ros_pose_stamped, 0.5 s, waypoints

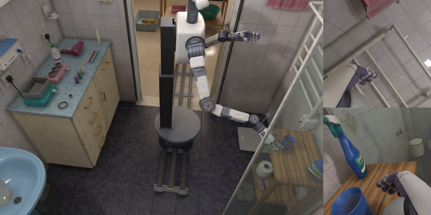R 635 -562 775, 86 1 -52, 2 -100 0, 92, tips 15 -7 124, 21 100 125, 4 101 125, -12 101 122, -27 99 105. L 509 77 1151, 54 -83 12, -83 -55 -8, 96, tips 15 12 123, 21 -106 124, 4 -106 125, -13 -107 122, -28 -104 102. Base. Camera -102 -1461 2054, -3 68 -73, 100 3 -1
right_pose: {position: {x: 0.6348, y: -0.5621, z: 0.7752}, orientation: {x: -0.871, y: -0.009, z: -0.491, w: 0.003}}
right_gripper: {position: 0.0921}
right_thumb: {thumb_x: 0.0151, thumb_y: -0.0066, thumb_z: 0.1244}
right_index: {index_x: 0.0214, index_y: 0.1005, index_z: 0.1253}
right_middle: {middle_x: 0.0039, middle_y: 0.1005, middle_z: 0.1253}
right_ring: {ring_x: -0.0125, ring_y: 0.1011, ring_z: 0.1216}
right_little: {little_x: -0.0272, little_y: 0.0988, little_z: 0.1052}
left_pose: {position: {x: 0.5092, y: 0.0772, z: 1.1510}, orientation: {x: 0.570, y: -0.338, z: 0.672, w: 0.330}}
left_gripper: {position: 0.0960}
left_thumb: {thumb_x: 0.0150, thumb_y: 0.0120, thumb_z: 0.1231}
left_index: {index_x: 0.0211, index_y: -0.1056, index_z: 0.1242}
left_middle: {middle_x: 0.0040, middle_y: -0.1062, middle_z: 0.1253}
left_ring: {ring_x: -0.0126, ring_y: -0.1069, ring_z: 0.1215}
left_little: {little_x: -0.0282, little_y: -0.1044, little_z: 0.1022}
base: {forward: 0.0000, left: 0.0000, turn_left: 0.000}

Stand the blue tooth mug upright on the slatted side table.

right_pose: {position: {x: 0.5700, y: -0.5623, z: 0.8218}, orientation: {x: -0.871, y: -0.009, z: -0.492, w: 0.001}}
right_gripper: {position: 0.0928}
right_thumb: {thumb_x: 0.0152, thumb_y: -0.0073, thumb_z: 0.1249}
right_index: {index_x: 0.0214, index_y: 0.1010, index_z: 0.1250}
right_middle: {middle_x: 0.0040, middle_y: 0.1008, middle_z: 0.1246}
right_ring: {ring_x: -0.0129, ring_y: 0.1010, ring_z: 0.1212}
right_little: {little_x: -0.0275, little_y: 0.1008, little_z: 0.1041}
left_pose: {position: {x: 0.5091, y: 0.0777, z: 1.1510}, orientation: {x: 0.570, y: -0.337, z: 0.672, w: 0.330}}
base: {forward: -0.0001, left: 0.0000, turn_left: 0.000}
